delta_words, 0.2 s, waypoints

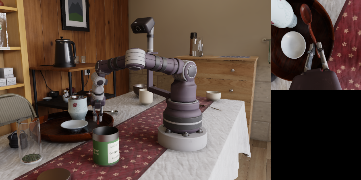R -150 281 907, -11 88 47, 99 5 14, 8. Camera 339, 0 19 98, 100 0 0

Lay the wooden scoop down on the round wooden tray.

R down 25 near 1 tipaway 0 close 7
